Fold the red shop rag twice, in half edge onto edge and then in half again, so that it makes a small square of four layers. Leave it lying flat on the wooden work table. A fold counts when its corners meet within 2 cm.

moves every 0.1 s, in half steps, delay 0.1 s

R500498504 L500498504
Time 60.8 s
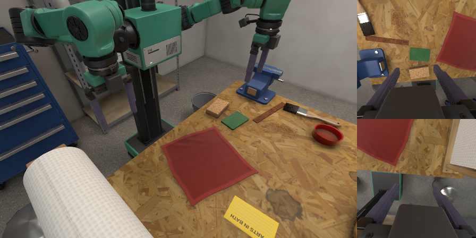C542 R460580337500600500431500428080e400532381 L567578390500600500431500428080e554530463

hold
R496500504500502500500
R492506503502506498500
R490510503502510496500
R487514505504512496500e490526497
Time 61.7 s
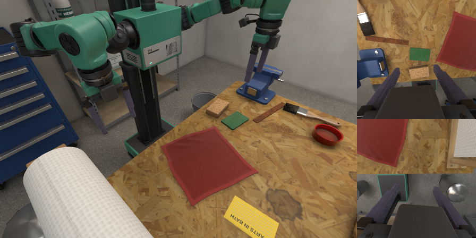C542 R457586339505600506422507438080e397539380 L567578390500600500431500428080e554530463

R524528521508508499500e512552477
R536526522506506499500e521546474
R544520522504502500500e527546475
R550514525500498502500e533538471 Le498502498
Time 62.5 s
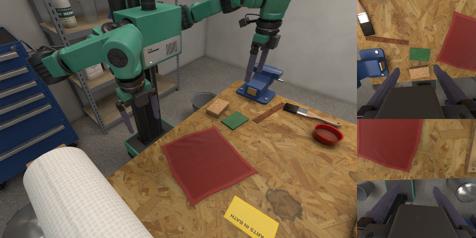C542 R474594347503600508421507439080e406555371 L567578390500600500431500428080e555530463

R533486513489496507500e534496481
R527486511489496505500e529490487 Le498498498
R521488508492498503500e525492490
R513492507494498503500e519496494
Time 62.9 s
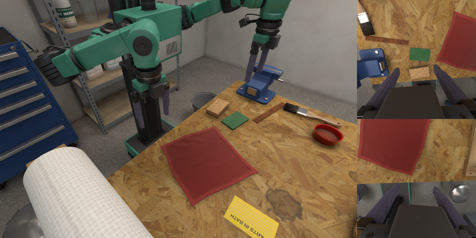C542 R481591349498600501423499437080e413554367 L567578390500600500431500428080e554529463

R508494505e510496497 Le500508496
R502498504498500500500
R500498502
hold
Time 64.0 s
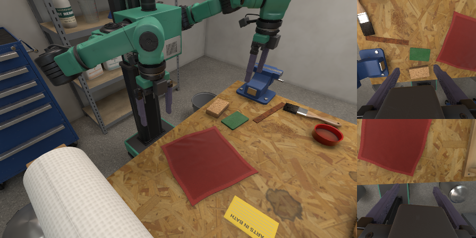C542 R483590349497600498423496436080e415553366 L567578390500600500431500428080e554530463

R524512517500504502494 L503500506
R551526529498508502487 L505500509
R570536539498510502500 L513500513
R578540544498510502493 L516498520
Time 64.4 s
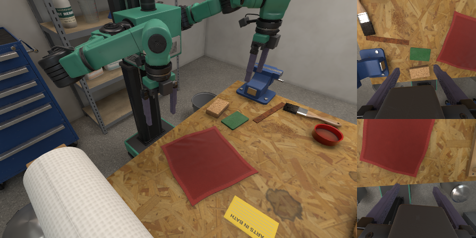C542 R488593352496600498421495439067e420554365 L567578390500600500431500428080e555530463

R578540544498510502500 L518498524
R578540544498510502492 L519498526
R578542544498512502500 L521498526
R578542544496512502493 L523498526
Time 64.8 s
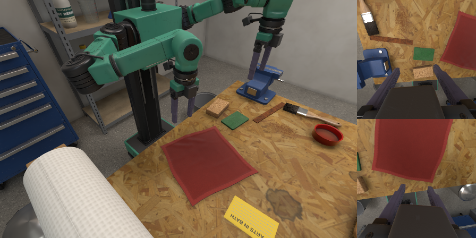C542 R505602361493600497417493445052e435558362 L571578394500600500431500428080e557530467

R578542544496510502500e581514510 L523498526
R578540542498510502493e585512517 L521500526
R576540542498512502500e582512522 L518500524
R574540542498512500496 L514498521
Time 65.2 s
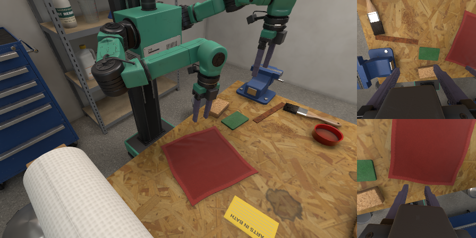C542 R521611370490599496413489452038e454561364 L577578399500600500431500428080e560531472

R565532535496508500500 L509498515
R550526527498506500500 L505498509
R527514515 L502498504
hold
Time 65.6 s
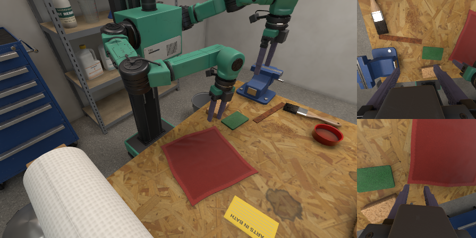C542 R535619378488599495410487459034e468564370 L579578402500600500431500428080e561531474

L496498502
hold
hold
hold
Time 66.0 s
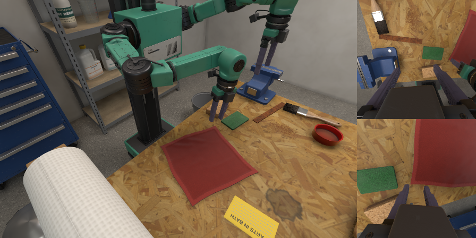C542 R536620378489599495410488459034e469564371 L579578403500600500431500428080e561531474

L498498502
R498498500
L496498504
L498498504
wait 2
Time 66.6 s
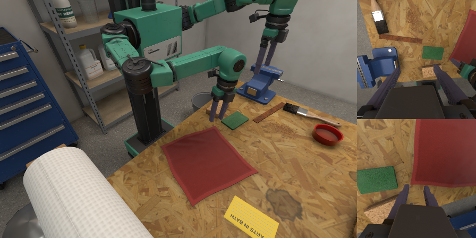C542 R536620378489599495410488459034e469564371 L579578403500600500431500428080e561531475

R498518502
R500538502
R500546502
R500544504
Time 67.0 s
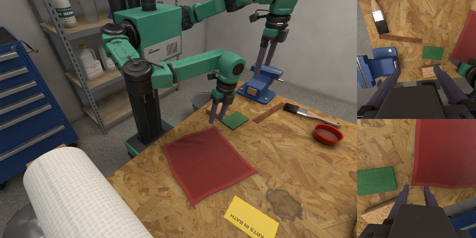C542 R537624378489599495410488459034e469566371 L579578403500600500431500428080e561531475

R500536504
R500524502
R500512502
hold
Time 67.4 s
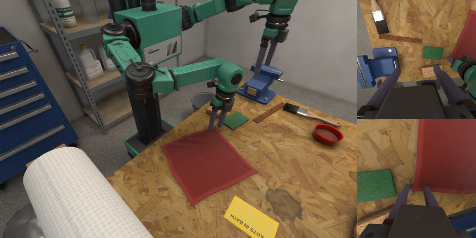C542 R537632378489599495410488459034e469570372 L579578403500600500431500428080e561531475

hold
hold
R498502500500502500500
hold
hold
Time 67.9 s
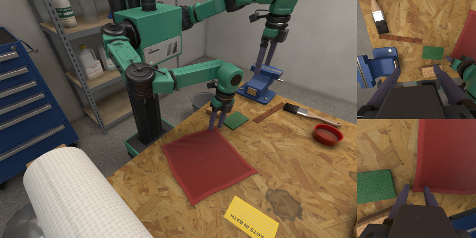C542 R537632379489599495409488460034e469570372 L579578403500600500431500428080e561531475

R498504500
hold
R498504500498500500493
R496504500
R494504497500500500486
R490504497
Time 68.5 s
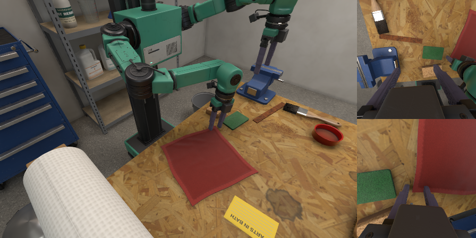C542 R537632379490599495409488460029e469570372 L579578403500600500431500428080e561531474

R490502497500500502491
R488504497
R492504497500500500497
R492502497
